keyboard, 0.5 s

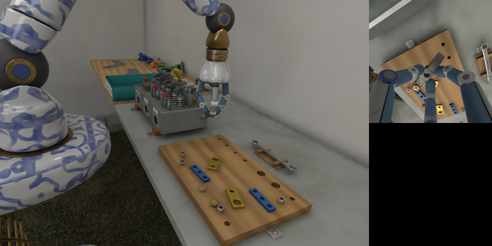R 93 244 641, 1 100 0, 84 -1 -53, 18, tips 0 -21 147, 13 8 146, -14 8 146. Base. Camera 354, 2 41 91, 100 -4 0

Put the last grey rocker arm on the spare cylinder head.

> a19 r21 w37 q42 x15
